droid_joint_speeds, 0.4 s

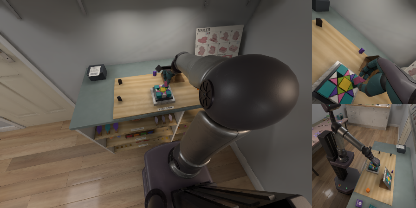R joints -13 4 -24 112 21 29 -29, 506 -38 948, 0 0 -100, 100 5 0, 15, tips 15 32 125, 24 62 126, 7 61 126, -10 40 66, -21 39 60. Torso joints 543. Base. Head -12 54. Camera 13 139 1418, 57 -12 -81, -20 -98 0

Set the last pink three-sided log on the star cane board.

[0.00, 0.00, 0.00, 0.00, 0.00, 0.00, 0.00, 1.00, 0.002, 0.010, -0.002, -0.002, -0.005, 0.000, 0.000, -0.005, -0.002, 0.000, 0.000, 0.000, 0.000, 0.000, -0.003, 0.000, 0.000, 0.000, 0.000, 0.00, 0.00]
